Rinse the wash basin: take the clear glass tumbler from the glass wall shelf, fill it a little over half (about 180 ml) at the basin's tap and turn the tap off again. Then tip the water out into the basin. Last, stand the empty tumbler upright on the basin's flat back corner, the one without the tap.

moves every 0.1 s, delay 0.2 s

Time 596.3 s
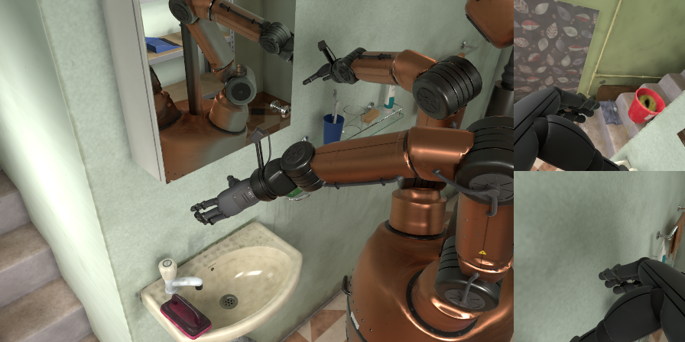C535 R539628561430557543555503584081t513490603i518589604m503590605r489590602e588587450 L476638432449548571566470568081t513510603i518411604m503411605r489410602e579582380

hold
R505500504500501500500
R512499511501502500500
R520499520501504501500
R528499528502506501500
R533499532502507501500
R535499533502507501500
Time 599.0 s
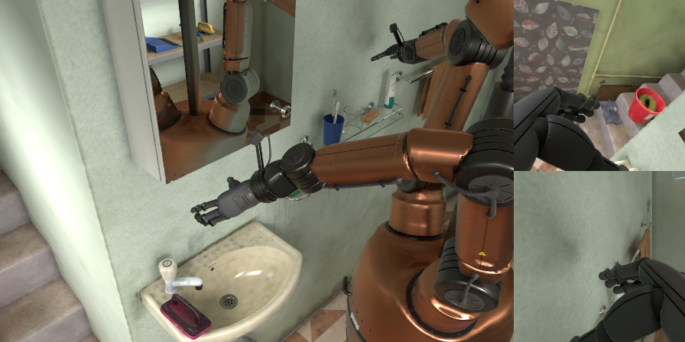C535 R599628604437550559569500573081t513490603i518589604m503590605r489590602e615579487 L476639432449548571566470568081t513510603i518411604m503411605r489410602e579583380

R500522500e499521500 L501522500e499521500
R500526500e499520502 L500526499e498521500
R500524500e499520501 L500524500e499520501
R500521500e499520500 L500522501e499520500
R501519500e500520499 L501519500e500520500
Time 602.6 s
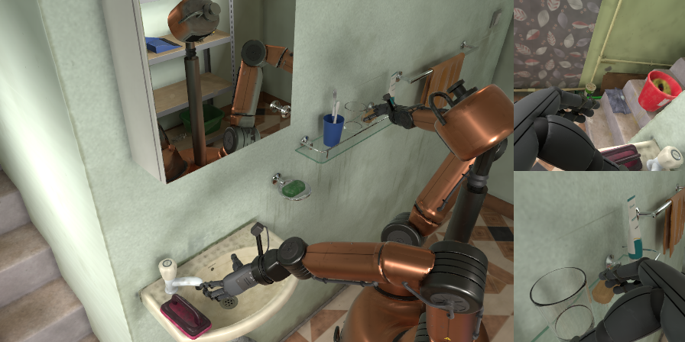C535 R600685612425550544550500587081t513490603i518589604m503590605r489590602e643647498 L476695432449548571566469568081t513510603i518411604m503411605r489410602e579640380

R498506521500483500500
R493508519500485500500
R488509516500488500500
R483511510500493500500
R480511505t500505501i500495501m500495500r500495500
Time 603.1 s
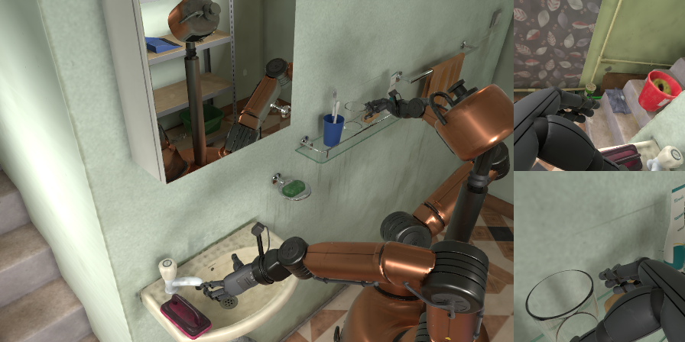C535 R599688623415550518521500598081t513490603i518589604m503590605r489590602e664675519 L476695432449548571566470568081t513510603i518411604m503411605r489410602e579640380

R480510502
R484508501t500504501i500494501m500495500r500495500
R491505501t500506500i500499500m500495500r500495500
R497501500t500504500m500495500r500495500
Rt500501500i500501500m500495500r500495500
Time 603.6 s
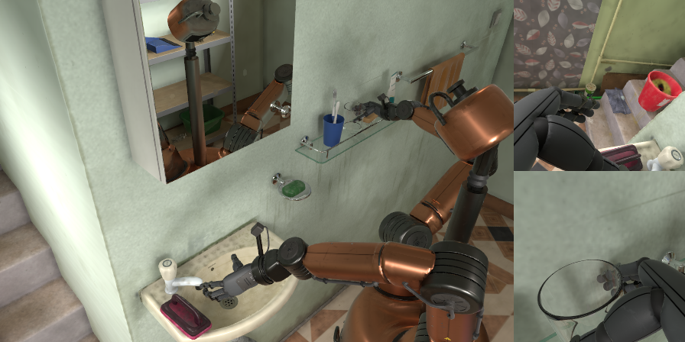C535 R589694626414550513515500599078t513494604i518584605m503585605r490585602e661678527 L476695432449548571566470568081t513510603i518411604m503411605r489410602e579640380

Rm500495500r500495500
Rt500512501i500492501m500497500
Rt501531500i499483502m500494500
Rt502546494i499475501m500489500r500499500
R501497500t503547492i499476500m500487499r500493500
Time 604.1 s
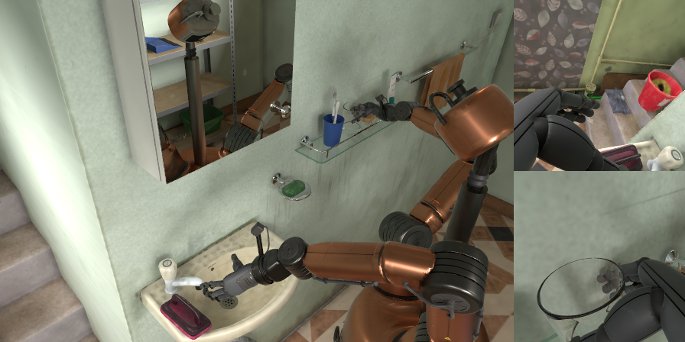C535 R589695626414550513515500599075t513495604i518585605m503580605r490578602e660677527 L476695432449548571566470568081t513510603i518411604m503411605r489410602e579640380

R501488499i500475500m500486499r500492500
R503478496
R507471490m501485499r501492500
R513469484
R522478474
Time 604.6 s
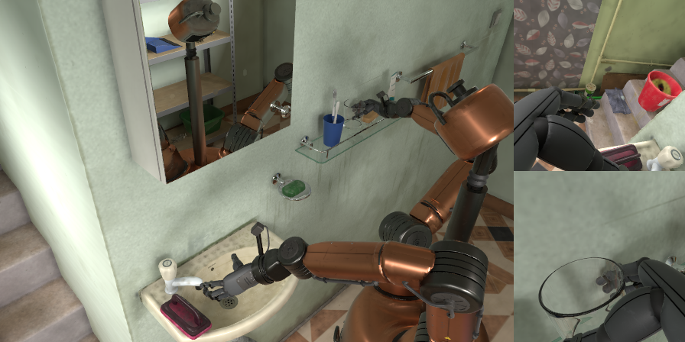C535 R589690626414550513515500599068t513500605i517581605m503581605r489578602e660676526 L476695432449548571566470568081t513510603i518411604m503411605r489410602e579640380

R529490465
R531495462
R528497464
R521498472
R514499482
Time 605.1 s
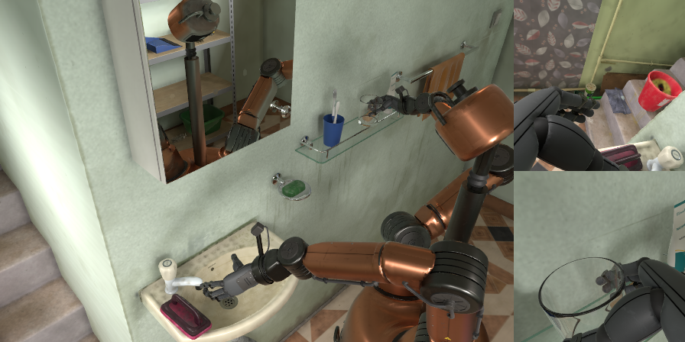C535 R601681610414550513515500599068t513500605i517581605m503580605r489578602e668675510 L476695432449548571566470568081t513510603i518411604m503411605r489410602e579640380

R507499491
hold
hold
R499499499
R494499491500499500500 L498501501499501500500
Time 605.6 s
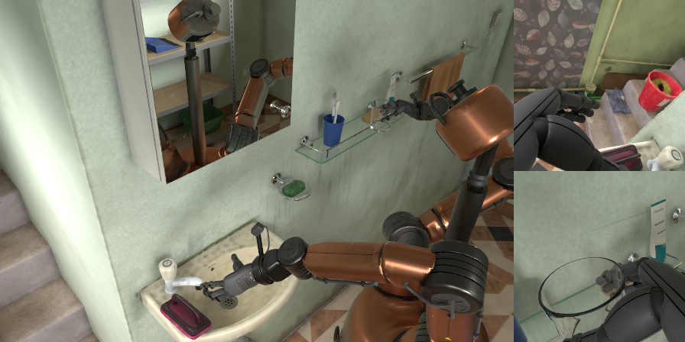C535 R608680602414550513515500599068t513500605i517581605m503580605r489578602e672677501 L476695432449548571566470568081t513510603i518411604m503411605r489410602e579640380

R487499480500498500500e502499489 L495502503499502501500
R478500469500497500500 L493503504499502501500
R472500462500496500500 L492503505498503501500
R470500458500496501500 L490504506497504501500
R470500457500495501500 L488505507497504501500
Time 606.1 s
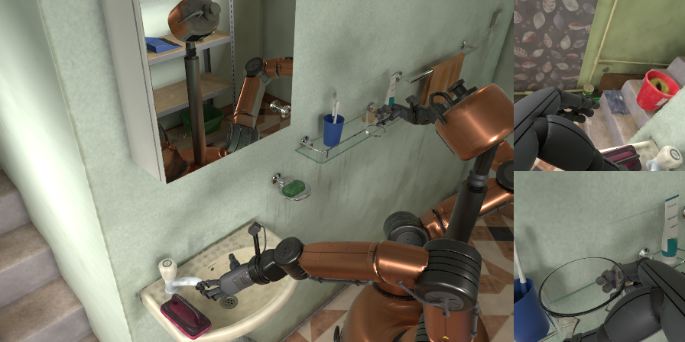C535 R601680591414550510511500599068t513500605i517581605m503580605r489578602e672676496 L474696434450549572569472567081t513510603i518411604m503411605r489410602e577640381

R468500458500495500500 L486505509497504501500
R465501460500495500500e495493484 L485505510496505502500
R461502465499493500500 L485506510496506502500
R458504471499492500500 L485506510496506502500
R454506477500492500500 L484505511496505502500
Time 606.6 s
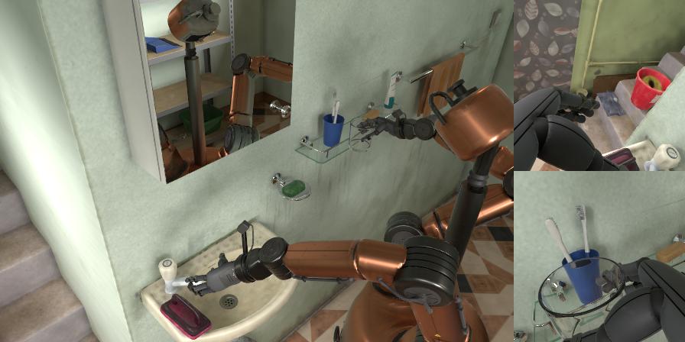C535 R582681568413550502502500600068t513500605i517581605m504580605r489578602e670672483 L467699438455553572575478562081t513510603i518411604m503411605r489410602e570642385

R452506480500492500500 L484505511496505502500
R451507481500491500500 L485506511496506502500
R451507482500491500500 L485506511496506502500
R451506482500492500500 L484506510496505502500
R451507482500492500500 L484505510496505502500
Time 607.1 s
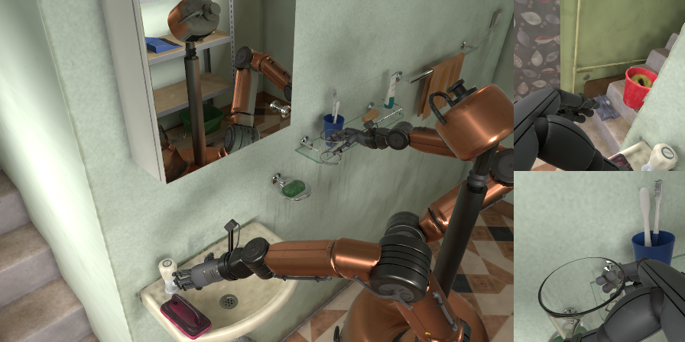C535 R555685556414550488486500599068t513500605i517581605m504580605r489578602e661660488 L459703445462557573582485555081t513510603i518411604m503411605r489410602e561645389

R451507481500491500500 L484505510496506502500
R452507481500491501500 L485506510496506502500
R453509480500491501500 L485506511496505502500
R455513478500490500500 L485506510497505501500
R458518475500488500500 L486507510497505501500
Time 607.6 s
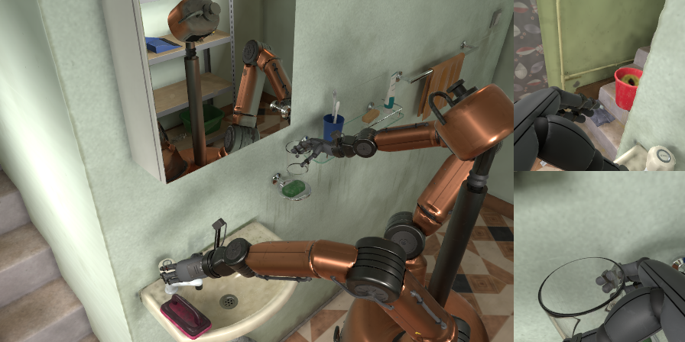C535 R528689545417550474470500595068t513500605i517581605m504580605r490578602e642646499 L450707451467561572588492547081t513510603i518411604m503411605r489410602e552650393

R463522472500487500500 L487508510497504502500t500499500i500501500r500501500
R469527470500486500500e462496521 L488508511497504502500m500501500
R474530468500485500500 L489509510497503501500r500501500
R478533466500484501500 L490510509498502501500
R481535466500484501500 L492510509499503501500m500501500r500501500
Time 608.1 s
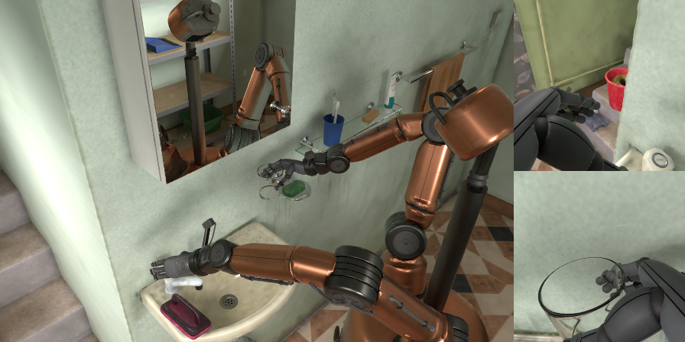C535 R507702529426551455448500585068t513500605i517581605m504580605r490578602e620641511 L443711457472565571592497539081t513509603i518412604m503411605r489411602e543657395

R483536467500484500500 L493511510499502501500
R484536466500484500500 L494511508499501501500t500499501i500501501m500502500r500501500
R483536466500484500500 L495511508499501500500r500501500
R483536467499485500500 L496512508499501500500t500498501i500502501r500501500
R483536469499486500500 L496512508m500501500r500501500
